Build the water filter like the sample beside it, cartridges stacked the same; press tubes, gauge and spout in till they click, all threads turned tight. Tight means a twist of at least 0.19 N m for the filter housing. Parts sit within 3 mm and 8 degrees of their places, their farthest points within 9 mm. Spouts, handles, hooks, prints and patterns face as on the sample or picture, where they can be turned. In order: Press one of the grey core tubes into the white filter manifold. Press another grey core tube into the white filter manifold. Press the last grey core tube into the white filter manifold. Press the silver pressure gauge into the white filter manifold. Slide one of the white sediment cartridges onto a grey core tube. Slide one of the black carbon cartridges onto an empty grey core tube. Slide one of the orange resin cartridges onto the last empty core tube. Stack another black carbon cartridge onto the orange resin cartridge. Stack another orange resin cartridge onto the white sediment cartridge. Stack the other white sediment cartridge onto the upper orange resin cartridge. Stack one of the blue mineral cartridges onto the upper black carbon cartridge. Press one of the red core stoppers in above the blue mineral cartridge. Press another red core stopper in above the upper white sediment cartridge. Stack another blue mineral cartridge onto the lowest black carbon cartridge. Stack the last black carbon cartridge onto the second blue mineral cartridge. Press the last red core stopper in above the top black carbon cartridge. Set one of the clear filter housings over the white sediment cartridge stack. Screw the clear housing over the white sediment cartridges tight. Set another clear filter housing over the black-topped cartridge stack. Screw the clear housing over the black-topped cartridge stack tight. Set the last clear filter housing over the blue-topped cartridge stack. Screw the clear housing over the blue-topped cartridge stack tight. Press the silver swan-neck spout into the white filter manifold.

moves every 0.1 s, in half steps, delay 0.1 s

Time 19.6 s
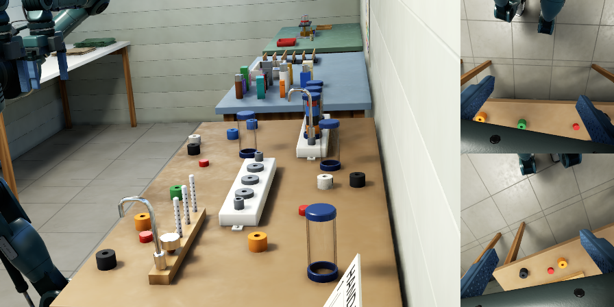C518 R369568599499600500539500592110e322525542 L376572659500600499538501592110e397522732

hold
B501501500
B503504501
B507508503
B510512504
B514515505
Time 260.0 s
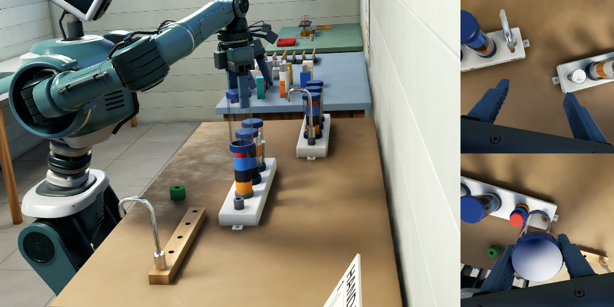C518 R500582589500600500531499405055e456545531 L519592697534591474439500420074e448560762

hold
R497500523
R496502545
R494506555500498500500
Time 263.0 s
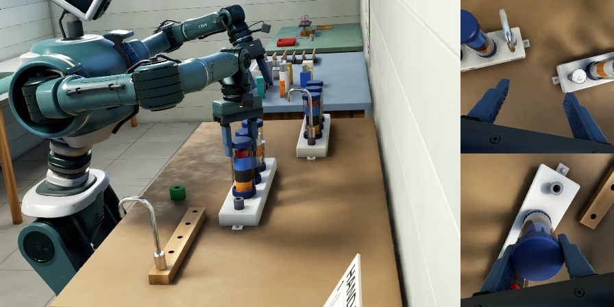C518 R499614601499600499405499469055e463556536 L519592697534591474439500420074e448560762

R501504497502586499500
R501504497502556499500
hold
hold
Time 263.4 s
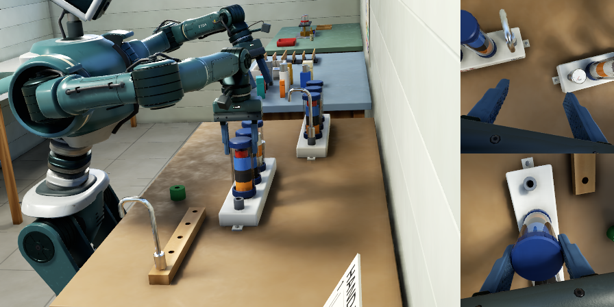C518 R499614601499600500402499518055e463555536 L519592697534591474439500420074e448560762

hold
R500500500500500500500
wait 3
R500500500500500500513
hold
hold
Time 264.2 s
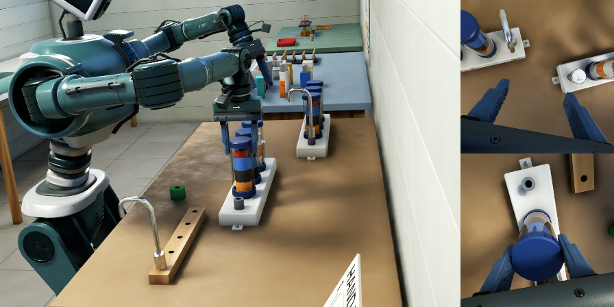C518 R499614601499600499402499518067e463555536 L519592697534591474439500420074e448560762

hold
hold
R499500498
R498500496502484499500
R499500498501442497500
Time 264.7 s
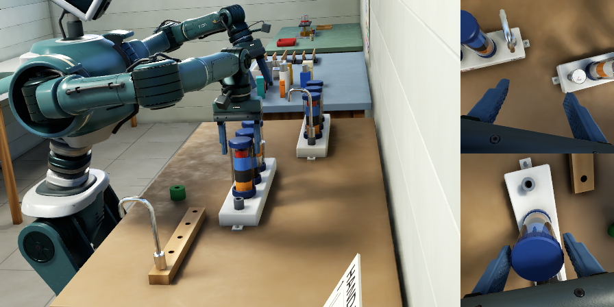C518 R499614601499600500401499513068e462555535 L519592697534591474439500420074e448560762

R500500500499406498500
R500500500498392501500
R500500500498392501500
R500500500500390500500
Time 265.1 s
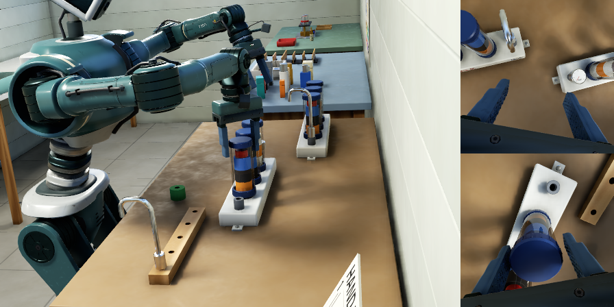C518 R499614601500600500418499442068e462557535 L519592697534591474439500420074e448560762

R500500500500390500500
R500500500499390498500e500500500
R500500500499390498500
R500500500500390500500
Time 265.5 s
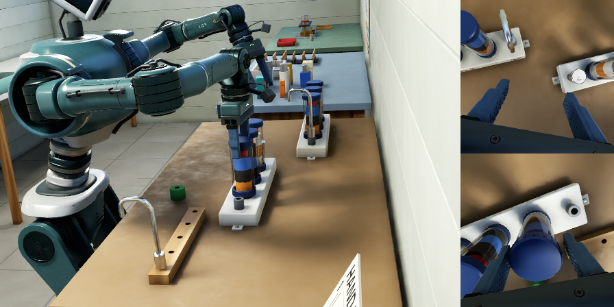C518 R499613601500600500488500401068e462558535 L519592697534591474439500420074e448560762

R500502500500392500500
R500500500499392498500
R500500500499390498500
R500500500500390500500
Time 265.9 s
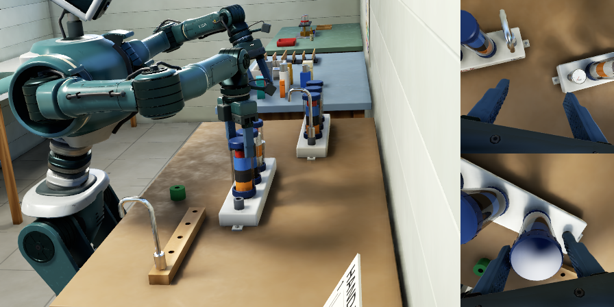C518 R499614601500600500564500423068e462560535 L519592697534591474439500420074e448560762

R500500500498390501500
R500500500497390499500e501498502
R500500500500392500500
R500500500500392500500
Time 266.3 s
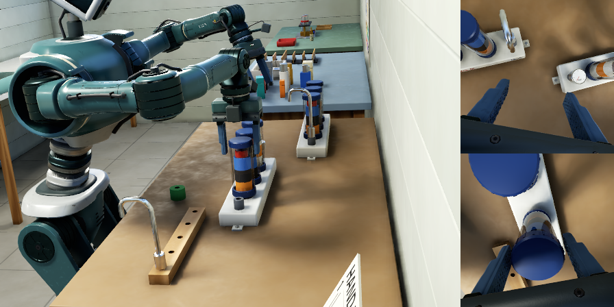C518 R499614601500600500600500494068e463560535 L519592697534591474439500420074e448560762

R500500500500390500500
R500500500500388500500
R500500500500390500500
R500500500499390498500
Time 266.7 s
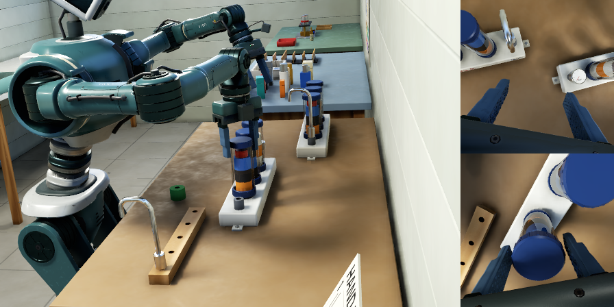C518 R499614601500600500565500576068e463562535 L519592697534591474439500420074e448560762

R500500500499390498500e501498502
R500500500497390499500
R500500500498390501500
R501500502500390500500
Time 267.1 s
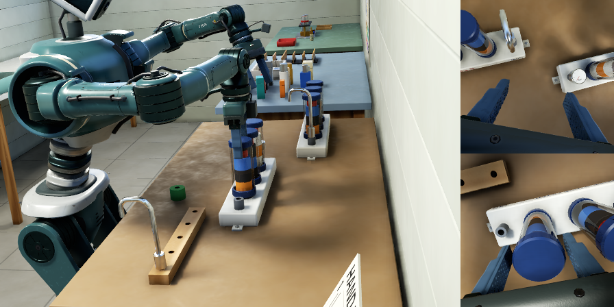C518 R499614601500600500499500600068e463562535 L519592697534591474439500420074e448560762

R500500500500390500500
R500500500499392498500
R500500500499408498500
R500500500498450501500
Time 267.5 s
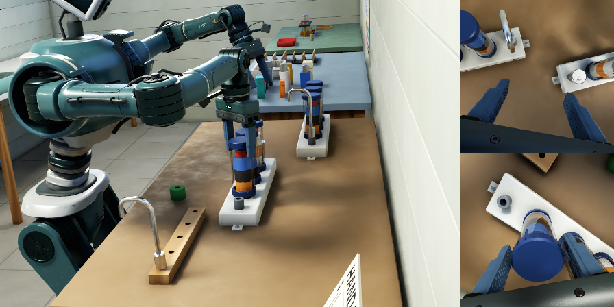C518 R499614601500600500429500571068e463563535 L519592697534591474439500420074e448560762

hold
R500500500500498500500
R500500500500500500482
hold
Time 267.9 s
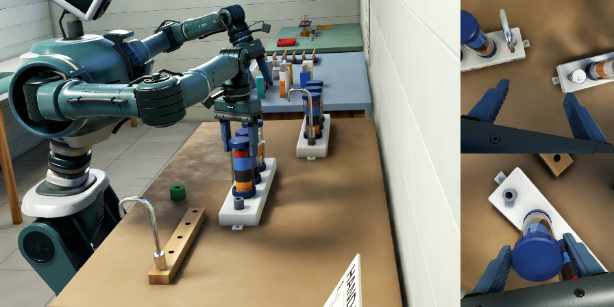C518 R499614601500600500424500565063e463563535 L519592697534591474439500420074e448560762

hold
hold
hold
hold
R500500500500518500492e500494500
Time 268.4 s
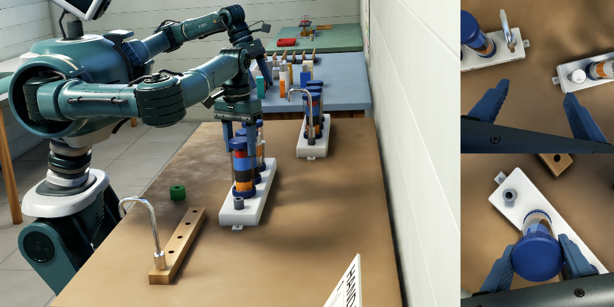C518 R499614601500600500424500566056e463563535 L519592697534591474439500420074e448560762

R500500500502560499500
R500502500502594499500
R500502500500606500500
R500502500502610499500
